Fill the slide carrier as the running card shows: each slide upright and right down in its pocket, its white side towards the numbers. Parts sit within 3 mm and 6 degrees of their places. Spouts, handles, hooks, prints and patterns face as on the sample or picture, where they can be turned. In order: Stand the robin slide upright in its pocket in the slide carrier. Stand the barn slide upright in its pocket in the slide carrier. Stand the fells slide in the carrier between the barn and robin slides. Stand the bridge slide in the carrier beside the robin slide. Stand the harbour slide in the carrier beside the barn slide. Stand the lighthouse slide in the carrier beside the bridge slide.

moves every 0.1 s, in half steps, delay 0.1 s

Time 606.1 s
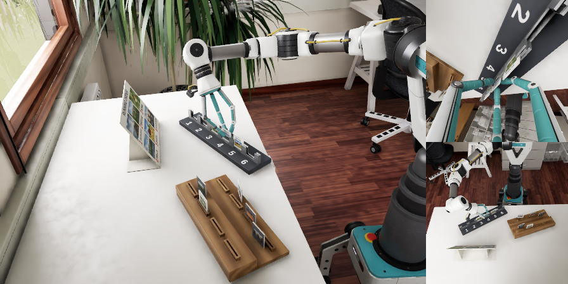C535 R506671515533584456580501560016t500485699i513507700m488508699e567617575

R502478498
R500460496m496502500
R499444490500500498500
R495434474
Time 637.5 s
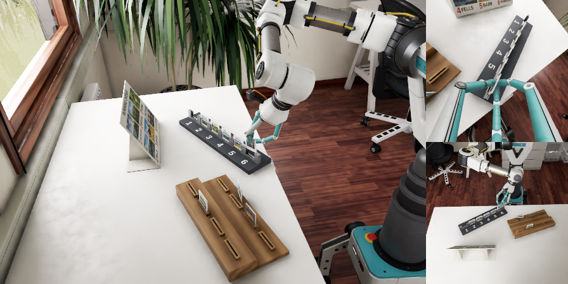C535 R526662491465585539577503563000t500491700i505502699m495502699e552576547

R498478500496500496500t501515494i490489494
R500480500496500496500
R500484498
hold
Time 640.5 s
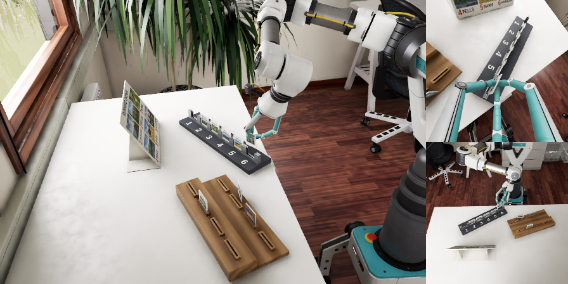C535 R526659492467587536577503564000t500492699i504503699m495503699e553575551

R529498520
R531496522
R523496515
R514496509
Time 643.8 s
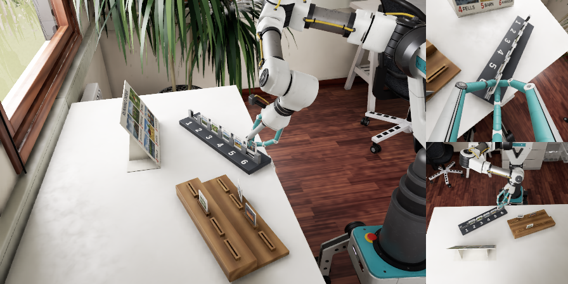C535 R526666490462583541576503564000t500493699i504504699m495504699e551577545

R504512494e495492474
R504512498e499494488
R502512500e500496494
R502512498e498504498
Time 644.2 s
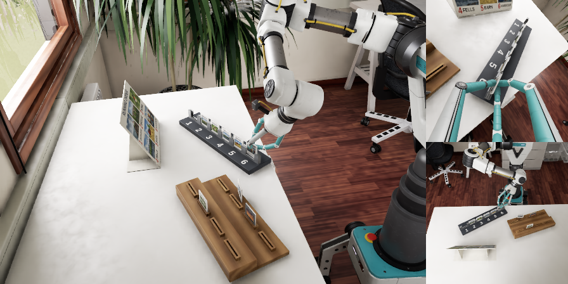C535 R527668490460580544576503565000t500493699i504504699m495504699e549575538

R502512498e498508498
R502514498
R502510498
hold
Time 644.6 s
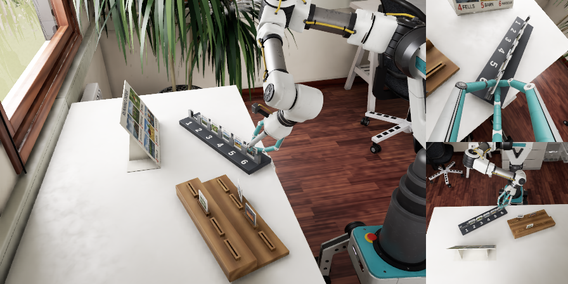C535 R527671490460580544576503565000t500493699i504504699m495504699e549576538

hold
Rt500510496i489493495m511493495
Rt500503499i496498499m504498499
Rt500499500i501500500m499500500
Rt500499500i501500500m499500500
Rt500498500i501501500m498501500
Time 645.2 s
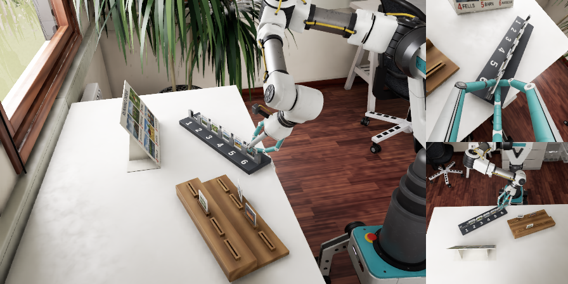C535 R527671490460580544576503565003t500491700i506505700m495505699e549576538

Rt500498500i502501500m498501500
Rt500495500i506503500m494503500
hold
hold
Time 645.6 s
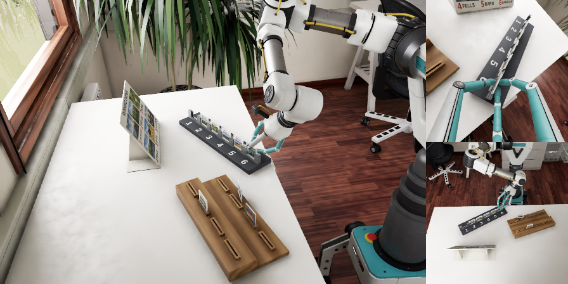C535 R527671490460580544576503565011t500487700i509507700m491507699e549576538

Ri502500500m498500500
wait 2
R502490498t500495500i504502500m495502500
R502480498
R502462496500502502500
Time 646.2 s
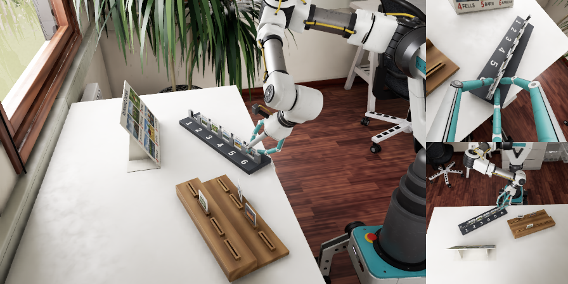C535 R527671490460580544576503565021t500483700i514508700m486508699e549576538

R501448490500504502500
R495442474502512500500e503462474
R488446455502518500500e501456442
R480460429502528498500e497458406
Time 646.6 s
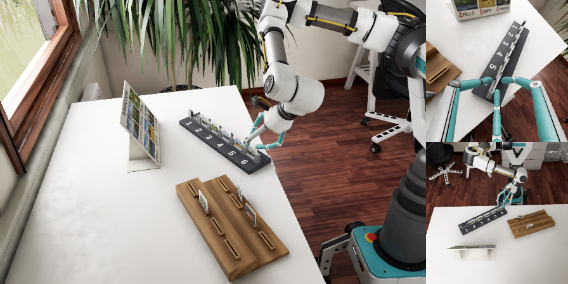C535 R526663488461580545579503562026t500481700i516509700m483509699e550572537

R473476406502532498500e495472382
R468490388502536498500e494494361
R465498378502536500500e496514358
R463504374502538500500e504522348
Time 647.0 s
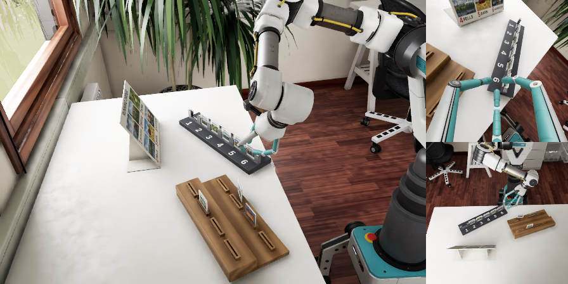C535 R522659473471580553589501546026t500481700i516509700m483509699e549566519

R465510378502536500500e510536352
R468518390500536500500e513548367
R473524408500534500500
R482520435500528500500
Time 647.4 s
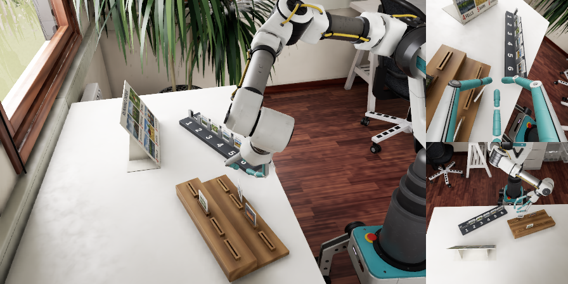C535 R516662452486579560597500524026t500481700i516509700m483509699e551574490

R488514457500518502500
R493506478500510502500
R499502490
hold
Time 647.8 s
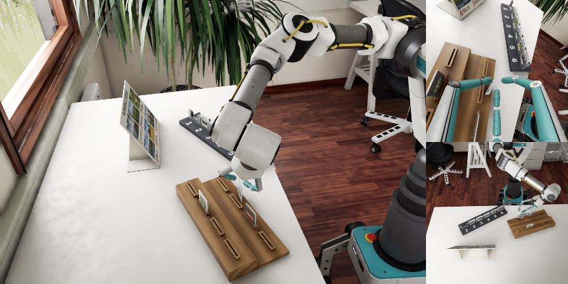C535 R515664447491579561599500515026t500481700i516509700m483509699e552579483

hold
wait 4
R500498500
hold
hold
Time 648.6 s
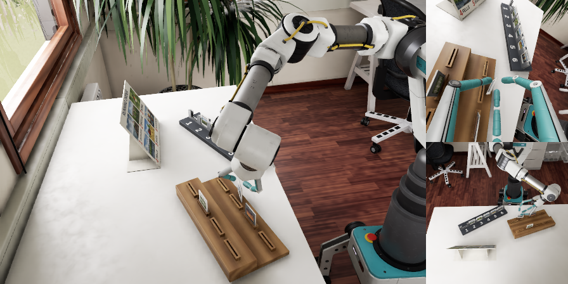C535 R515664447490579561599500515026t500481700i516509700m483509699e552579482

R502498500
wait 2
R502504500498500500500
R504510500
R504522500
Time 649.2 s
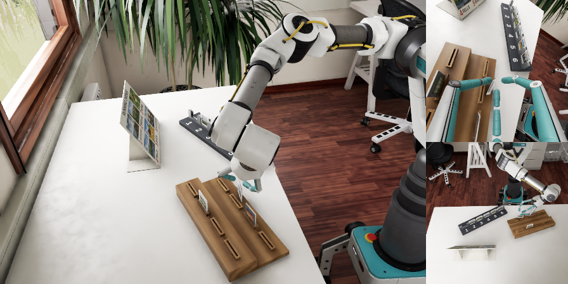C535 R515664447490579560599501515026t500481700i516509700m483509699e552579482

R502530498
R502534498
R502532498
R502524500
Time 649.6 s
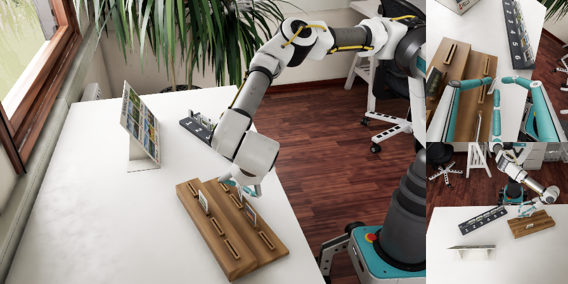C535 R515669447491580560599500515026t500481700i516509700m483509699e552582482

R502516500
R502508500
hold
hold
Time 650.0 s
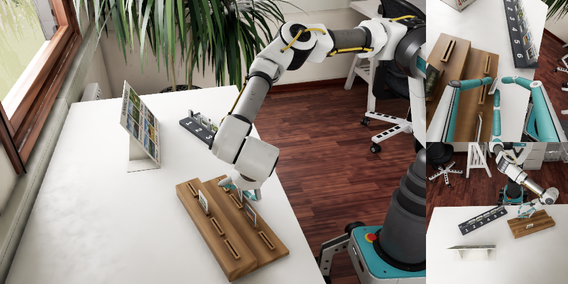C535 R515672447491579560599500515026t500481700i516509700m483509699e552584482

hold
Rt500503500i497498500m502499500
Rt500505500i495497500m504498500
Rt500505500m504498500
Rt500505500i495497500m504498500
Rt500505500i495497500m504498500
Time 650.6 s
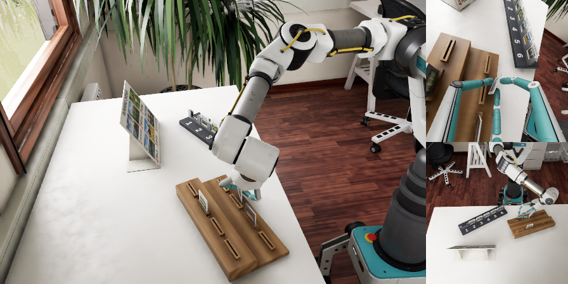C535 R515673447491580560599500515016t500486700i512507700m487508699e552584482

Rt500505500i495497500m504498500
Rt500505500i495497500m504498500
Rt500506500i495497500m504498500
Rt500500499i499499499m504498500
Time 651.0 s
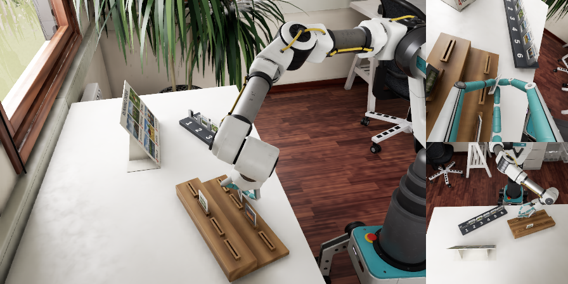C535 R515673447491580560599500515006t500491700i507504700m491505699e552584482

Rt500500499m504497500
Rm505497500
Ri499499500m501499500
Rt500505498i493496497m506496497
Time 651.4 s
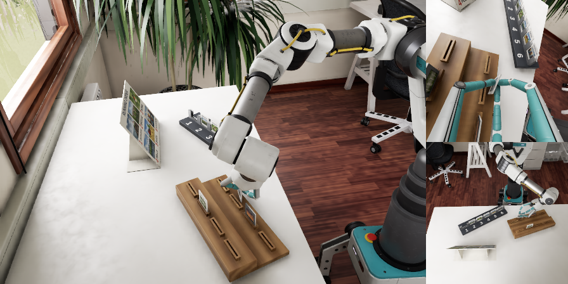C535 R515673447491580560599500515004t500490700i507504700m495504700e552584482

Rt500510496i487492495m511493494
Rt500513495i484491492m515491492
Ri485491493
hold
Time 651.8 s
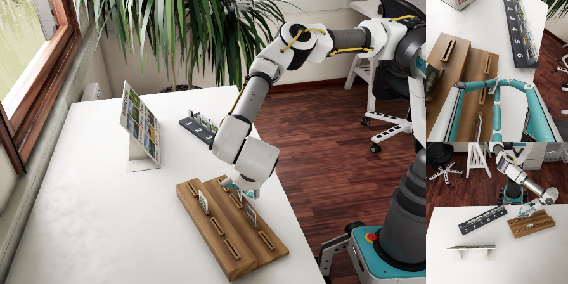C535 R515673447491580560599500515000t500492699i505503699m496503699e552584482

hold
R500490506500498500500
R495480516498496500500
R488460537498492500500
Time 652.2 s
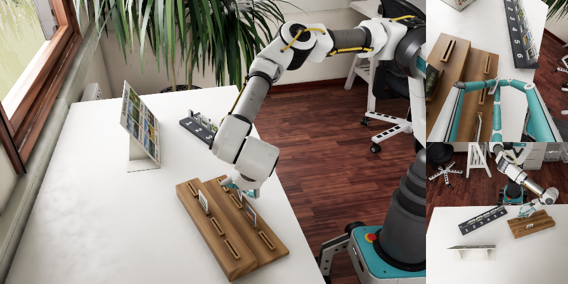C535 R515672448490580560599500516000t500492699i505503699m496503699e552584482

R483442557496490498500
R473426581496488498500
R468420598496488498500
R464430610496486498500
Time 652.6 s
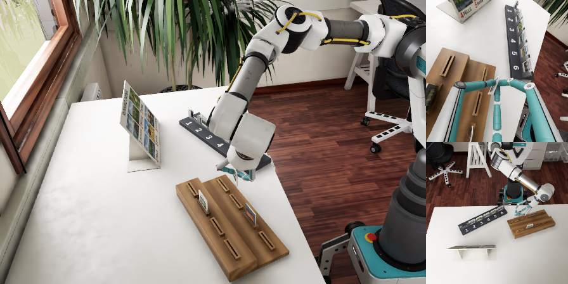C535 R511663457487581557598500521000t500492699i505503699m496503699e550576492

R461446616496486498500
R461466618496486498500
R459482620496486498500
R461492618496486498500
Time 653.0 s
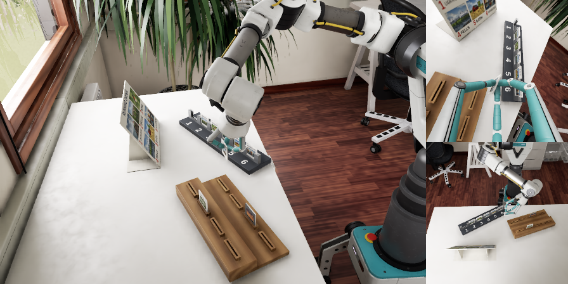C535 R504655476484583554596500529000t500492699i505503699m496503699e549567512

R459496618498486498500
R461496618498488498500e516492601
R459496618498488498500e520494599
R461496618496486498500e524496600
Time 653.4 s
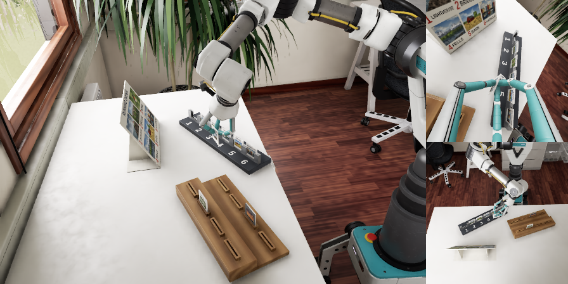C535 R497655496481584551593499537000t500492699i505503699m496503699e551565531

R459498618496486498500e528500600
R461498618496486498500
R459496618496486498500
R459496616496486498500
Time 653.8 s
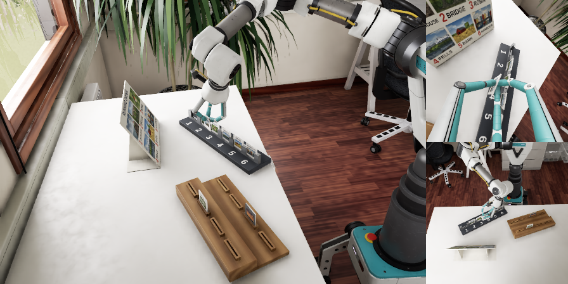C535 R490655516478585547590498544000t500492699i505503699m496503699e555564547

R459496618496486498500
R461498618496486498500
R461498616496486498500
R464504608496486498500
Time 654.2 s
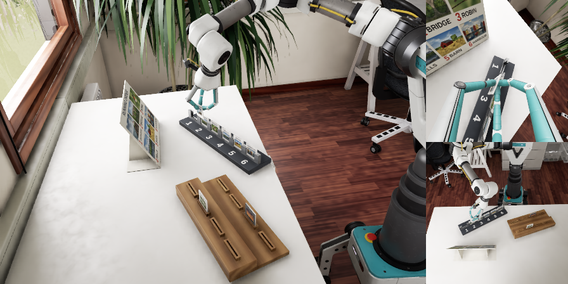C535 R482655538476587542585498552000t500492699i505503699m496503699e563566565

R469510594498486498500e525522549
R476516573498486498500e518522537
R483520551498488500500e511518525
R490518530498490500500
